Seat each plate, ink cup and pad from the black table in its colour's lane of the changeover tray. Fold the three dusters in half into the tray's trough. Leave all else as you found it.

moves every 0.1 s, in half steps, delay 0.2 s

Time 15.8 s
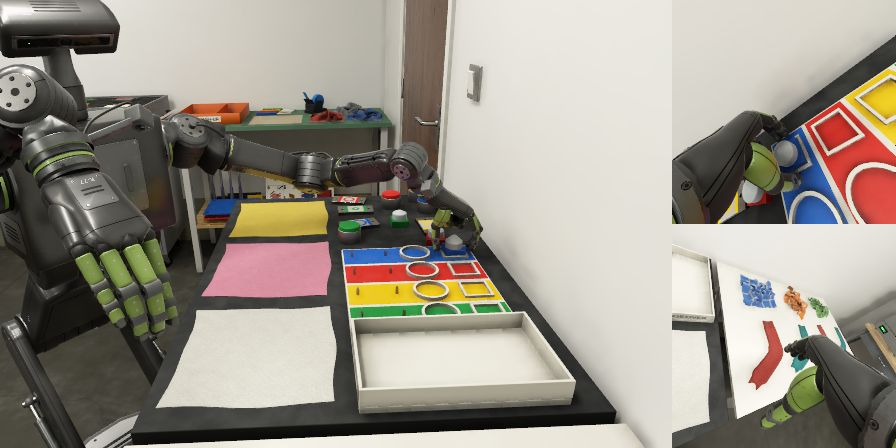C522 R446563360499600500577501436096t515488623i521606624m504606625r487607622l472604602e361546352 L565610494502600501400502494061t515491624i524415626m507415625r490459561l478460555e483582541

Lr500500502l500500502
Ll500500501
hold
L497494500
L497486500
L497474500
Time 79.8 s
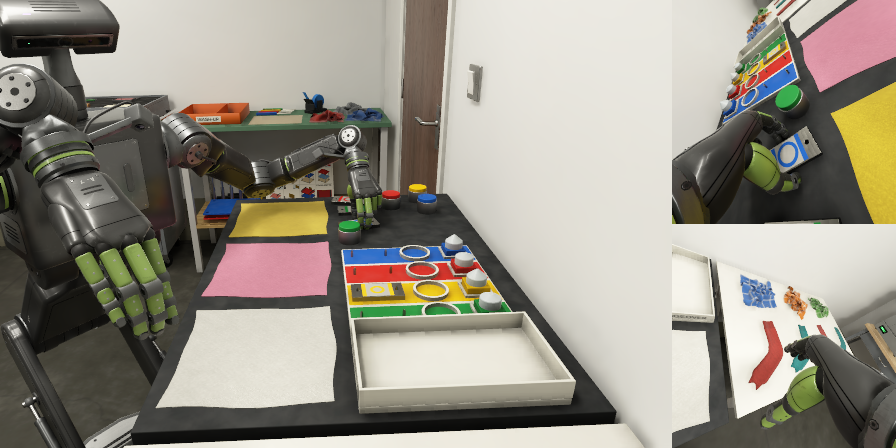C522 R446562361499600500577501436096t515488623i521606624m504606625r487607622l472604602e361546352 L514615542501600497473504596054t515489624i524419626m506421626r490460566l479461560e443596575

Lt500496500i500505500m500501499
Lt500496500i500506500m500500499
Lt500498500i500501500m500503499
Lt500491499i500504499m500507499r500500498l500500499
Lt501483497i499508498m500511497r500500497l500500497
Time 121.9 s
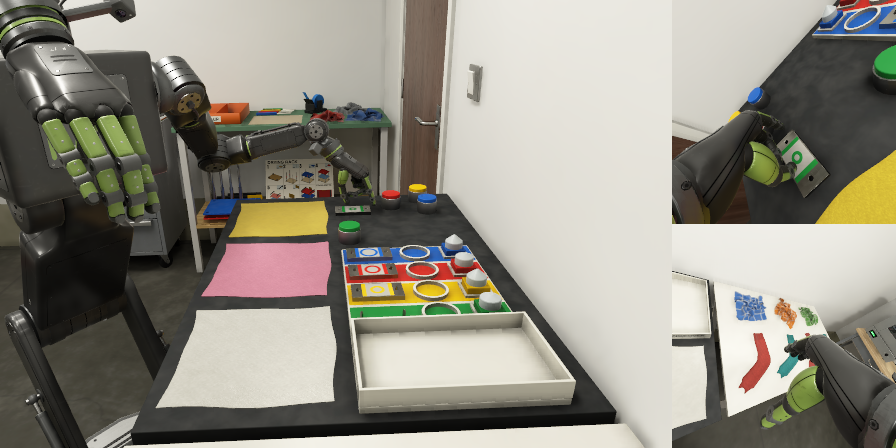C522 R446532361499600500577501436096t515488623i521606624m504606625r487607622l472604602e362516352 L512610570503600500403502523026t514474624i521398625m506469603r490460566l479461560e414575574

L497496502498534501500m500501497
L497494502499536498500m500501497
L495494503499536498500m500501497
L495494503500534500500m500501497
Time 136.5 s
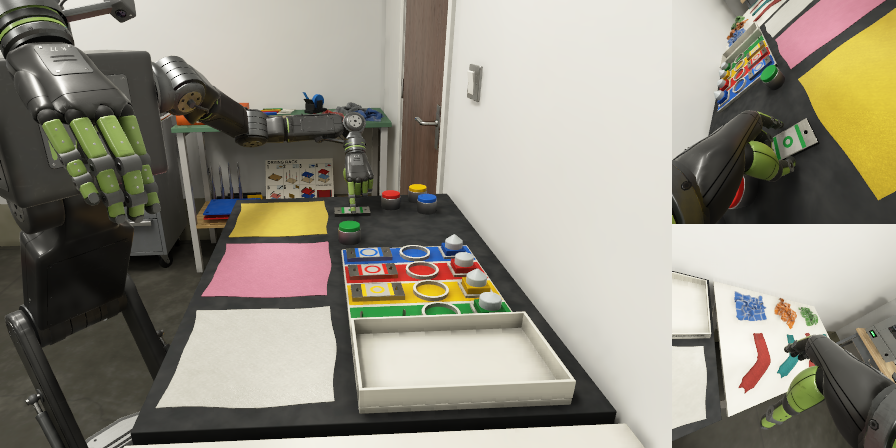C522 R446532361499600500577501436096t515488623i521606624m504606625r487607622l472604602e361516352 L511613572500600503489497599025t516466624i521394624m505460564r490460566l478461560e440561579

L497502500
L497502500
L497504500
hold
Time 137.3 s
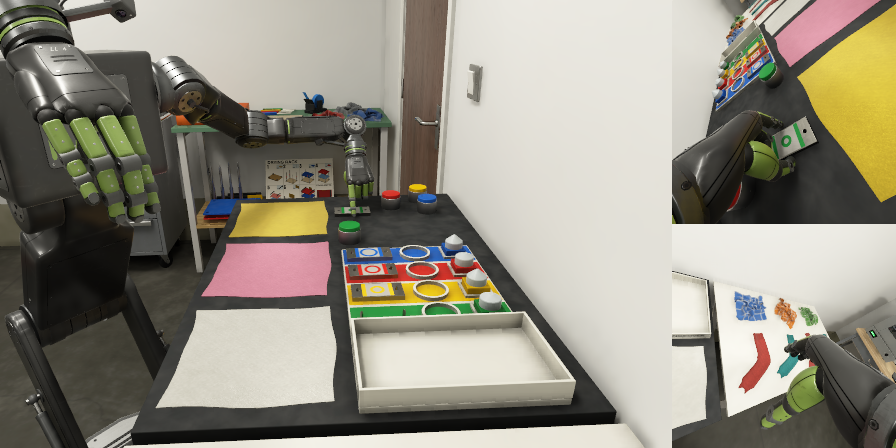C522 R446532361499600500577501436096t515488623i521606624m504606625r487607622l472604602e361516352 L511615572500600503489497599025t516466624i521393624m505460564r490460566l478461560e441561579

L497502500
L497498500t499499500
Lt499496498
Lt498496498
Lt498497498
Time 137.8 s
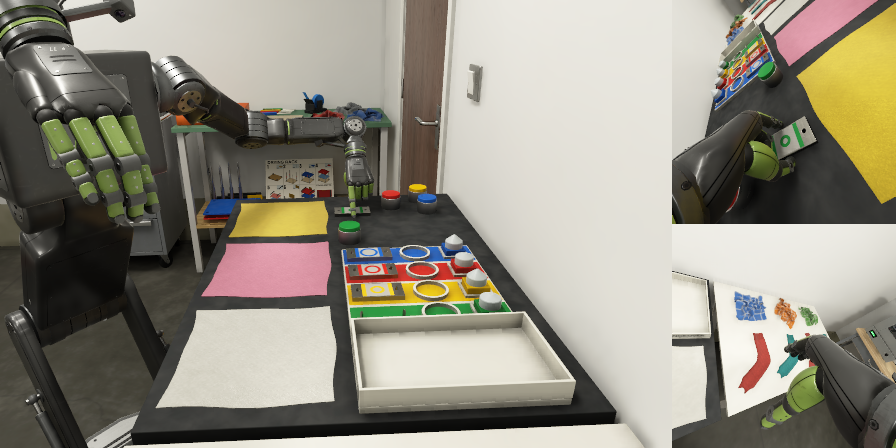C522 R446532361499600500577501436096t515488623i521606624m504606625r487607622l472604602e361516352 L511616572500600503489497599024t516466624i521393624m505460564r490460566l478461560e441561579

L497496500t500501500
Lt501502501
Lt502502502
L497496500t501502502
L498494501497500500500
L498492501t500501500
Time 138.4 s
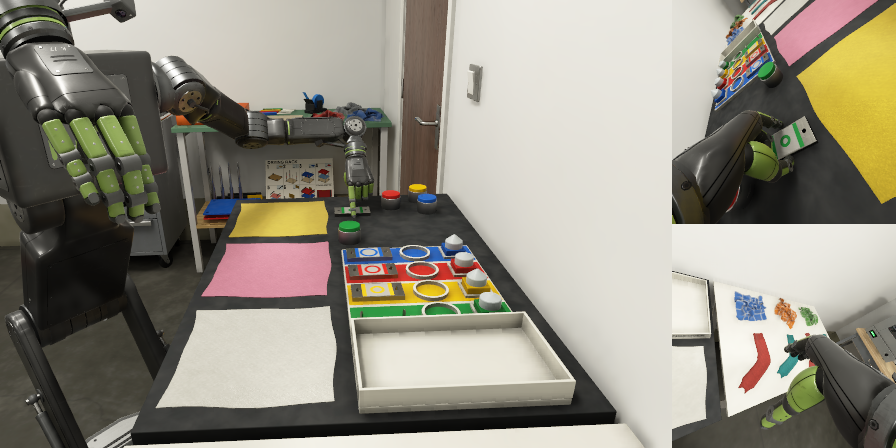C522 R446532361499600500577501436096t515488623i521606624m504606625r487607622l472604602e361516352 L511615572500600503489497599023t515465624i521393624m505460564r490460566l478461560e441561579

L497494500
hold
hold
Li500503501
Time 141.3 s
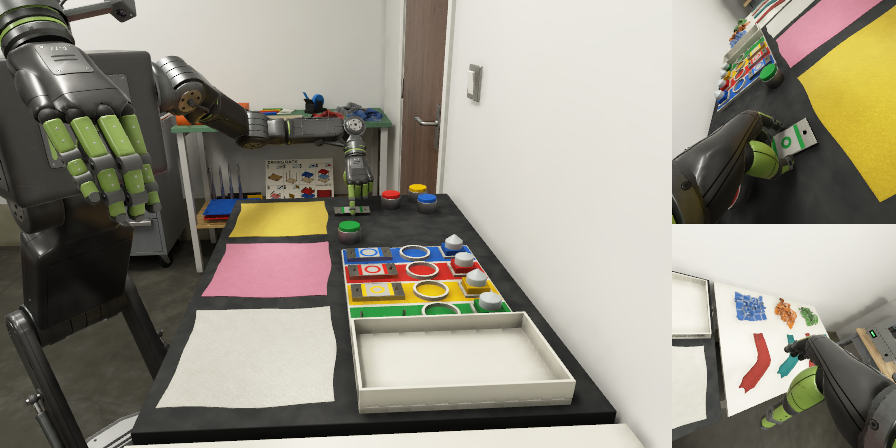C522 R446532361499600500577501436096t515488623i521606624m504606625r487607622l472604602e362516352 L511615572500600500489500599017t515463624i522403627m505460564r490460566l478461560e441561579

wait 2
L499496498
hold
L499494498
L499492498
L498490497
L497488500
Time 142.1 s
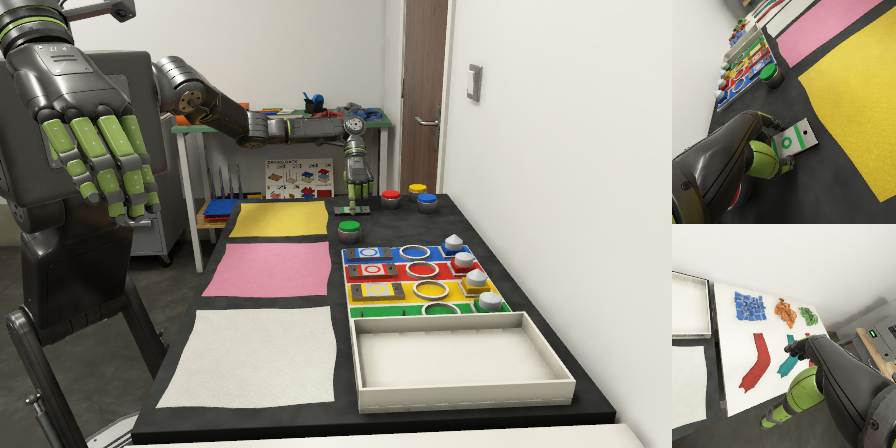C522 R446532361499600500577501436096t515488623i521606624m504606625r487607622l472604602e361516352 L511615572500600500489500599017t516463624i522404626m505460564r490460566l478461560e441561579

L497490500
hold
Lt500497499
hold
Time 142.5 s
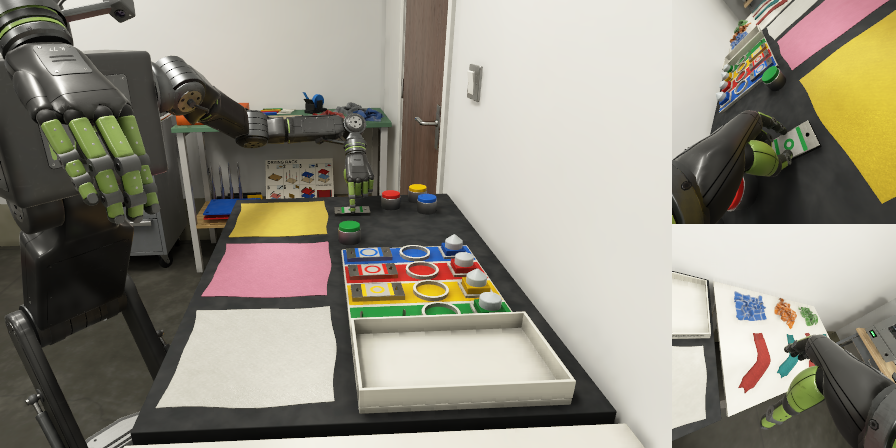C522 R446532360499600500577501436096t515488623i521606624m504606625r487607622l472604602e361516352 L511613571500600500489500599003t517453621i521411627m505460564r490460566l478461560e441561579

L498498501500500500500
hold
hold
L497494500
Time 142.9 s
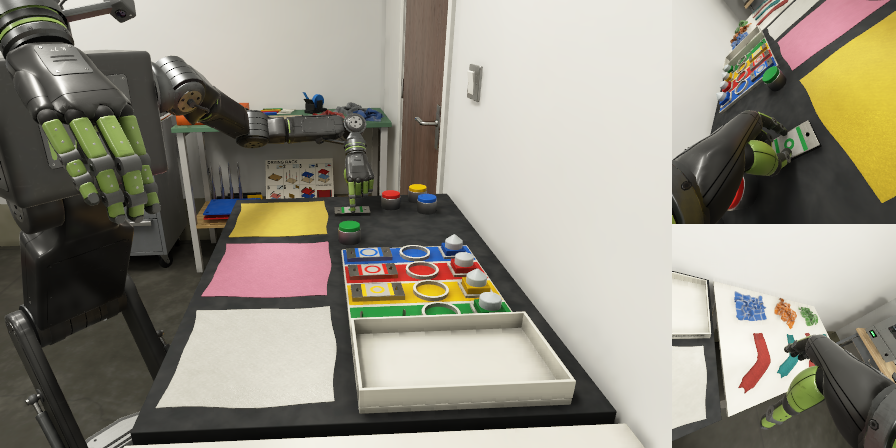C522 R446532361499600500577501436096t515488623i521606624m504606625r487607622l472604602e362516352 L511613572500600500489500599002t516452621i521411628m505460564r490460566l478461560e441561579

L497490500
L497486500
L497482500
L497480500
L497482500
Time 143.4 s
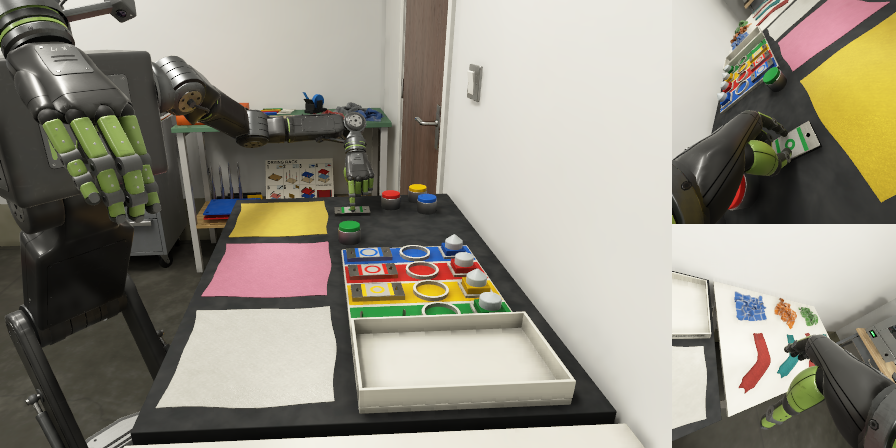C522 R446532361499600500577501436096t515488623i521606624m504606625r487607622l472604602e361516352 L511611572500600500489500599001t516452621i521413628m505460564r490460566l478461560e441560579

L497486500
L497490500
hold
L498496501
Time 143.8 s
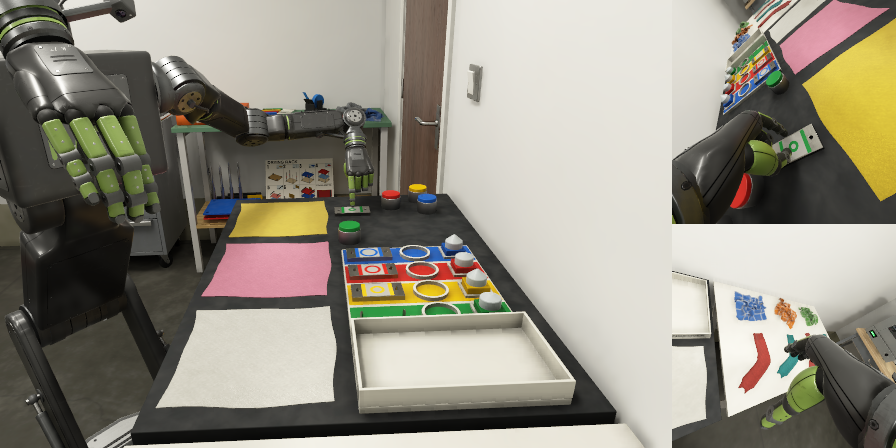C522 R446532361499600500577501436096t515488623i521606624m504606625r487607622l472604602e361516352 L511608572500600500489500599000t516452621i521413628m505460564r490460566l478461560e440560580

hold
hold
L498496497t499516503i502511498m500503516l501500500
L497496495500502500500t499541503i502500498m500477553
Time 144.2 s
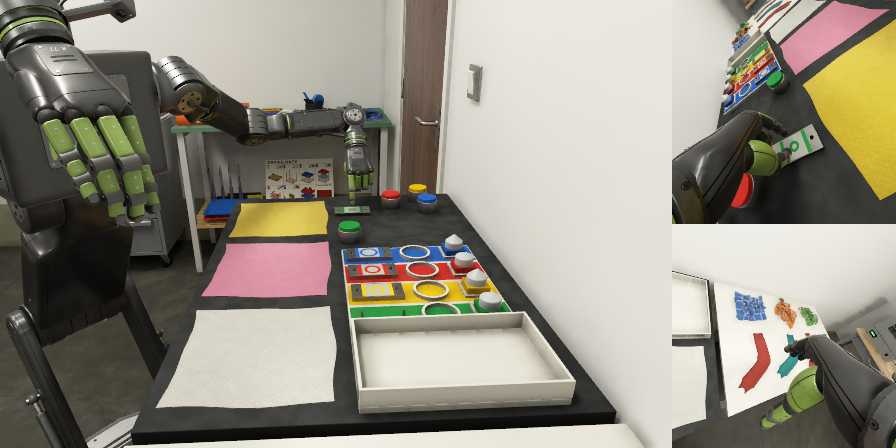C522 R446532361499600500577501436096t515488623i521606624m504606625r487607622l472604602e361516352 L511608572500600500489500599000t516452621i521413628m505460564r490460566l478461560e441560580

L497498495i502498498m501455558
L497498495497502500500i501494499
L497498495497502500500m501470513
L497498495499504498500m500489502
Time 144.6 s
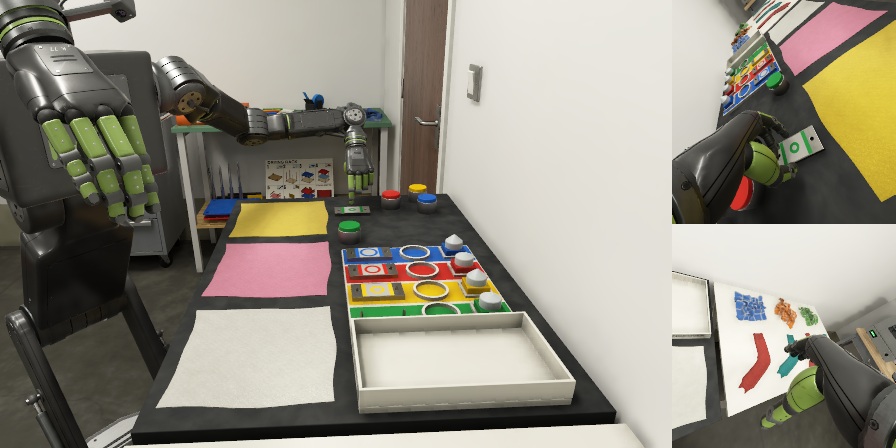C522 R446532361499600500577501436096t515488623i521606624m504606625r487607622l472604602e361516352 L511608571500600500490500599049t515487625i523414626m506433620r490460566l479461560e441560579

L497498492
L497498492500504500500
L497498492
L498496494497502500500
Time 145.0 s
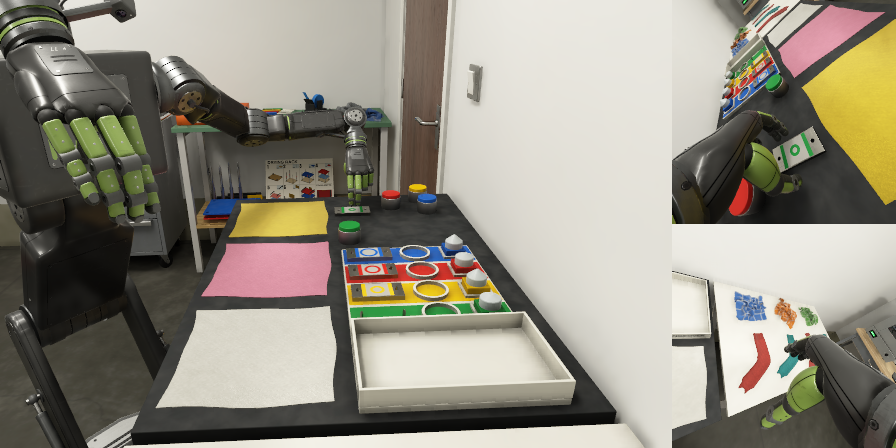C522 R446532361499600500577501436096t515488623i521606624m504606625r487607622l472604602e361516352 L511608570500600499492501600064t515493624i524414625m506414625r490460566l479461560e441560579

L497498495497504500500
L495498493
L495498493500502500500
L495498493500502500500
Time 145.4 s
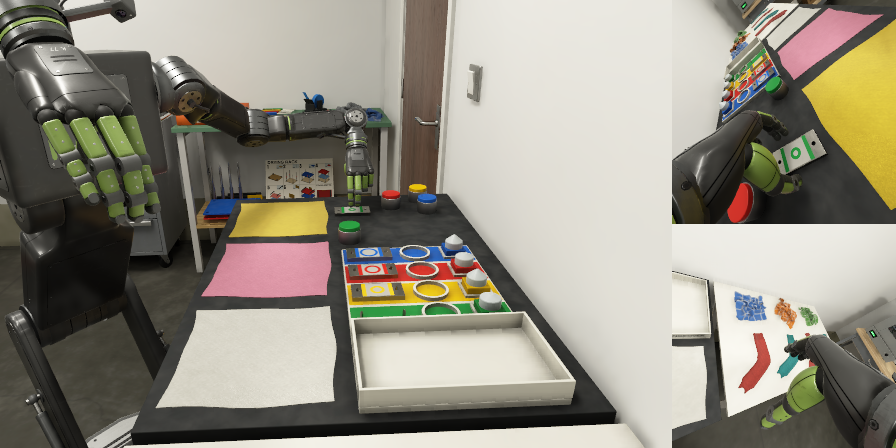C522 R446532361499600500577501436096t515488623i521606624m504606625r487607622l472604602e361516352 L511608569500600498495502600064t515493624i524414625m506414625r490460566l479461560e441560579

L497498495499504498500
L497498495
L497498495498502501500
L498496497
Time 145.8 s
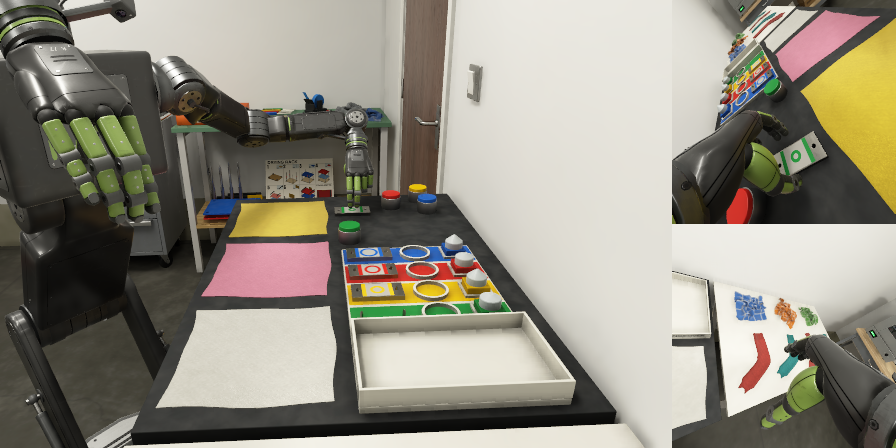C522 R446532361499600500577501436096t515488623i521606624m504606625r487607622l472604602e361516352 L511608567501600497497503600064t515493624i524414625m506414625r490460566l479461560e441561579

hold
hold
L497498500
L497500500
L497504500
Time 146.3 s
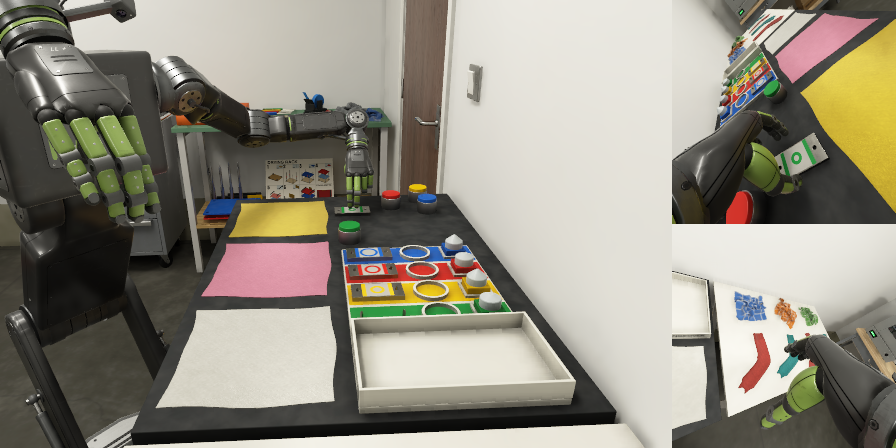C522 R446532361499600500577501436096t515488623i521606624m504606625r487607622l472604602e361516352 L511608566500600497498503600064t515493624i524414625m506414625r490460566l479461560e442560579

L497506500
L497504500
L497504500
L496504501
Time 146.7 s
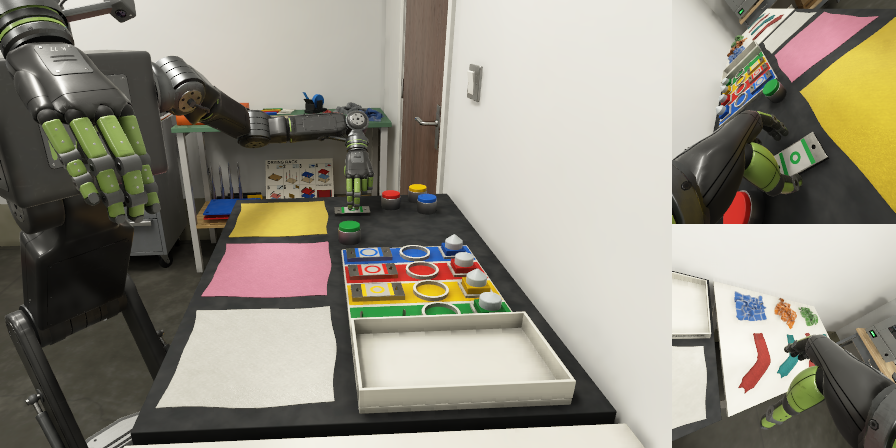C522 R446532361499600500577501436096t515488623i521606624m504606625r487607622l472604602e361516352 L511610566500600497498503600064t515493624i524414625m506414625r490460566l479461560e442561578

L496504501
L497504500
L499504498
L498504501
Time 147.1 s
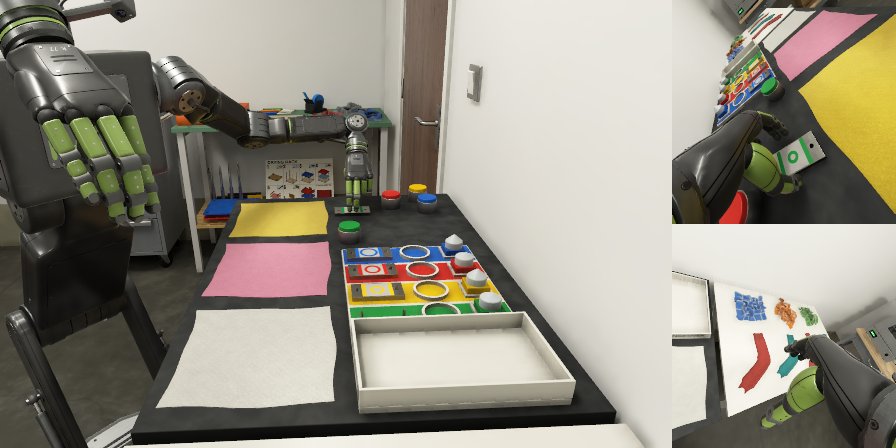C522 R446532361499600500577501436096t515488623i521606624m504606625r487607622l472604602e361516352 L511611567500600497498503600064t515493624i524414625m506414625r490460566l479461560e442561578

L498504501
L497504500
L497506500
L497506500
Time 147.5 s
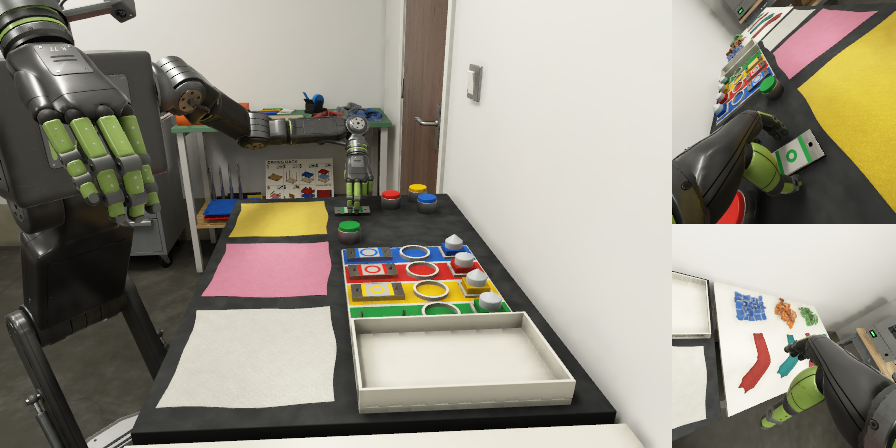C522 R446532361499600500577501436096t515488623i521606624m504606625r487607622l472604602e361516352 L511613567500600497498503600064t515493624i524414625m506414625r490460566l479461560e442562578

L497504500
L497504500
L497504500
L497504500
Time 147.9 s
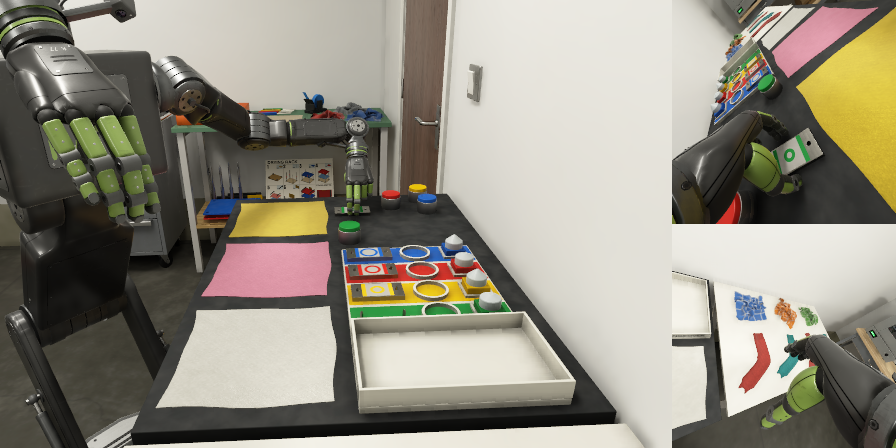C522 R446532361499600500577501436096t515488623i521606624m504606625r487607622l472604602e361516352 L511614567500600497498503600064t515493624i524414625m506414625r490460566l479461560e442562577

L497504500
L497498500
hold
Lt499499501
hold
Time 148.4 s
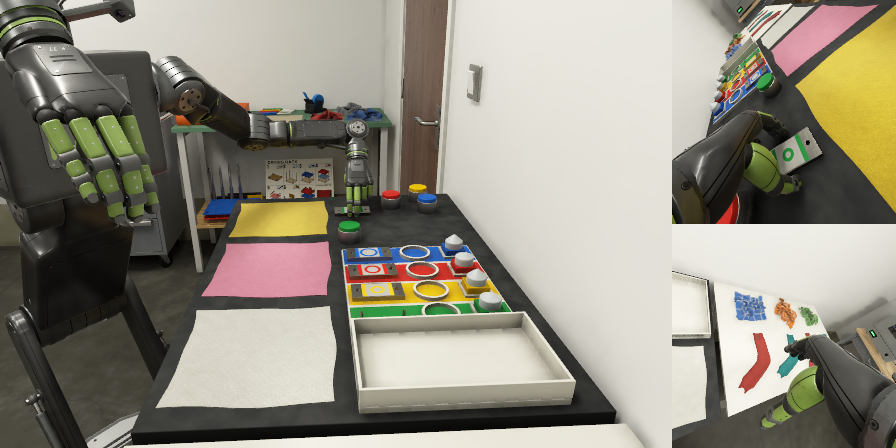C522 R446532361499600500577501436096t515488623i521606624m504606625r487607622l472604602e361516352 L511615567500600497497503600064t515493624i524414625m506414625r490460566l479461560e442563577

hold
L497498500
Lt499500500i500501500m500501500
Lt500497500i500505500m500505500
hold
Li500505500m500505500
Li500505500m500505500
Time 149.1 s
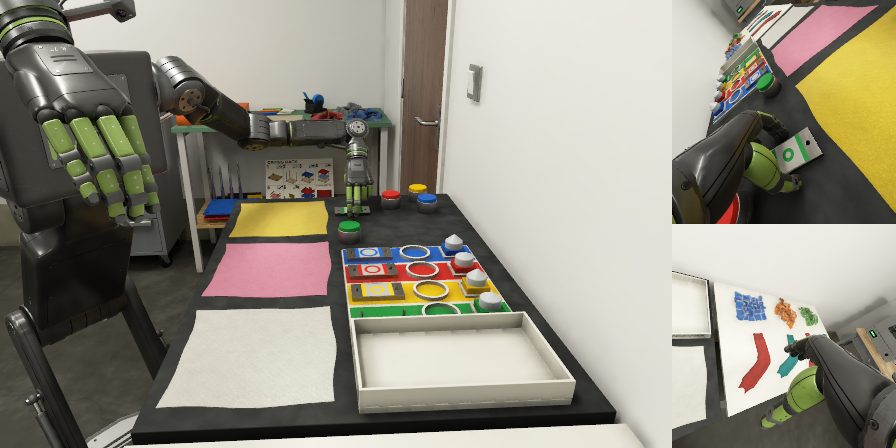C522 R446532361499600500577501436096t515488623i521606624m504606625r487607622l472604602e362516352 L511615567500600497497503600061t515493625i524417625m506416625r490460566l479461560e442563577

Lt500497500i500505500m500505500
Li500505500m500505500
Lt500497500i500505500m500505500
Lt500496500i500501500m501500500
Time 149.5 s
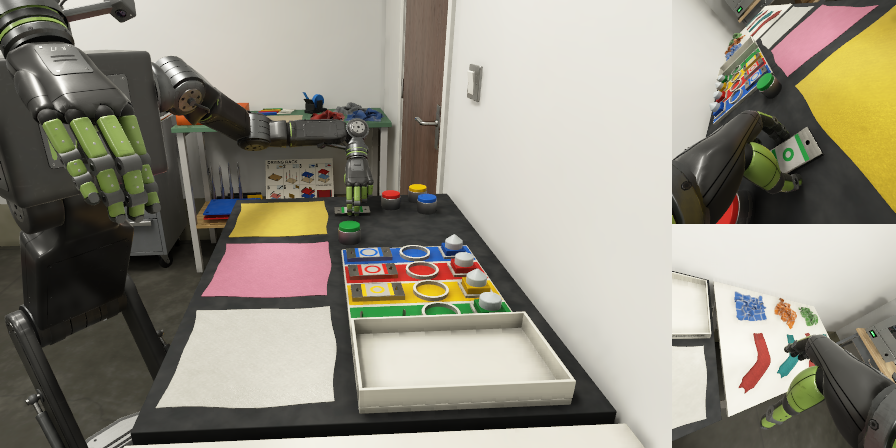C522 R446532361499600500577501436096t515488623i521606624m504606625r487607622l472604602e362516352 L511615567500600497497503600055t515492625i524423626m506422625r490460566l479461560e442563577

Lm500499500
Lt500496500i500499500
Lt500495500
Lt500495500
Lt500495500
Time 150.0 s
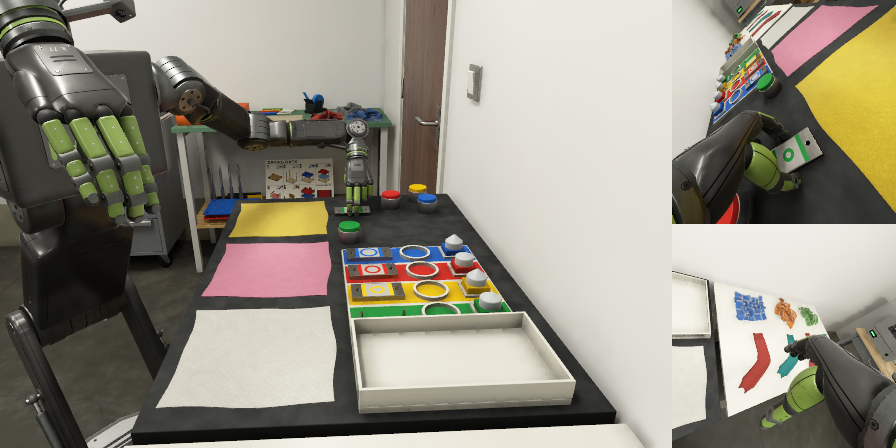C522 R446532361499600500577501436096t515488623i521606624m504606625r487607622l472604602e361516352 L511615567500600497497503600051t515489625i524423626m506422625r490460566l479461560e442563577

Lt500495500
Lt500494500
hold
hold
Lt500494500
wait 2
Lt500494499i499504499m500503499r500500499
Lt501485498i499508499m500507499r500500497l501499498
Lt501477495i499512498m500511497
Lr500500497l501500497
Lt501476495i499512498m500511497r500500497l500500497
Lr500500497
Lr500500497l500500498
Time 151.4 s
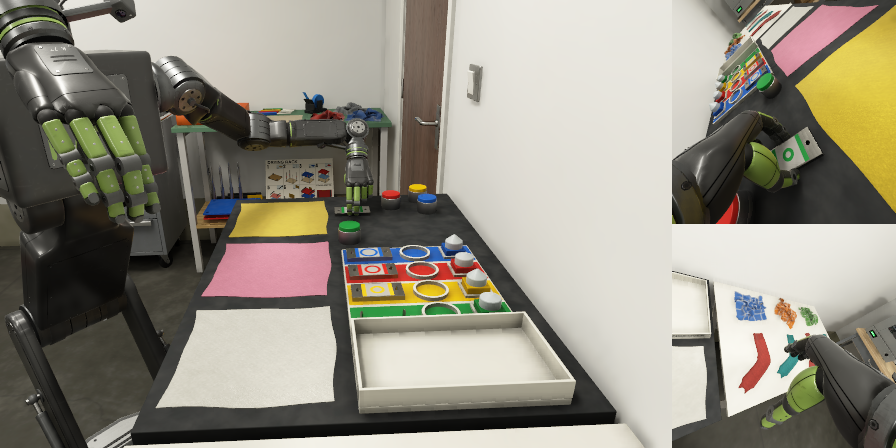C522 R446532361499600500577501436096t515488623i521606624m504606625r487607622l472604602e361516352 L511615567500600497498503600045t515484625i524425625m506424625r490460563l479461557e442563577

Lr500500497l501499498
hold
L497496500r500499497l500499498
L497494500
L497490500
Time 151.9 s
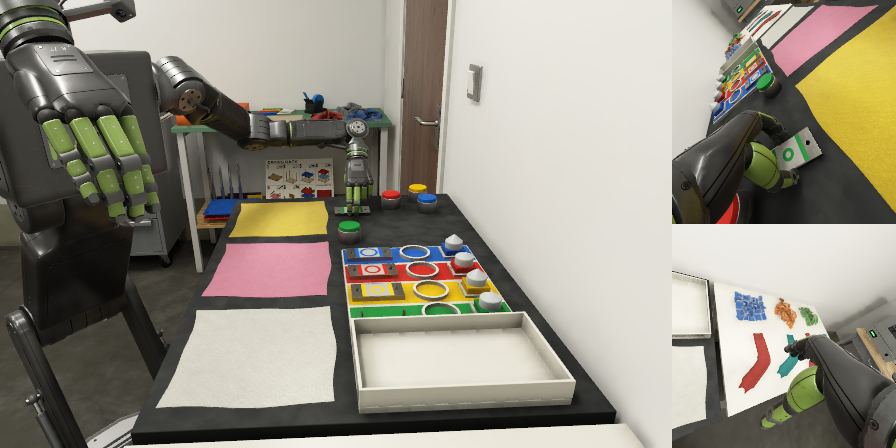C522 R446532361499600500577501436096t515488623i521606624m504606625r487607622l472604602e361516352 L511615567500600497497503600045t515484625i524425625m506425625r490460559l479459553e442563577

L497486500r499499499l500499498
L497482500
L497480500
L499484498t502477495r500499499
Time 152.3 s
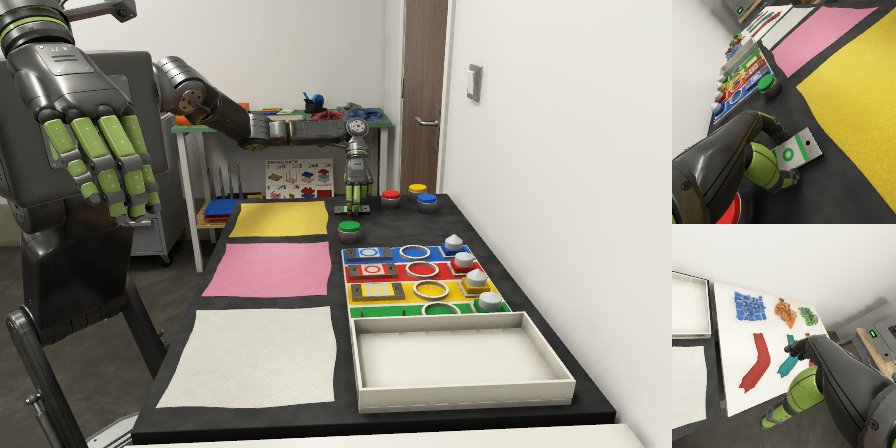C522 R446532361499600500577501436096t515488623i521606624m504606625r487607622l472604602e361516352 L511614567500600497497503600045t515484625i524425625m506424625r490459557l478458551e442562578

L499486498
L497488500
hold
hold
